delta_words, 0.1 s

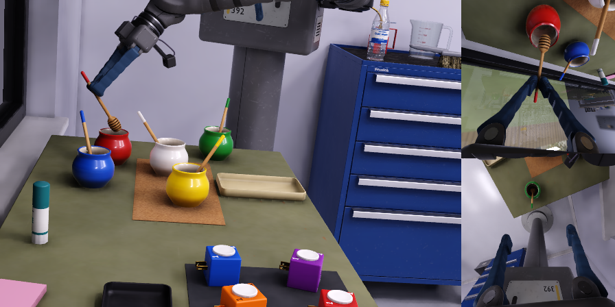R 13 119 1649, 0 100 1, -99 0 11, 124. L -254 289 1417, -53 76 -38, 43 -15 -89, 5. Camera 452, 3 27 96, 99 -11 0

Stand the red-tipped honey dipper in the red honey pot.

L right 2 down 32 away 1 tipaway 0 close 3
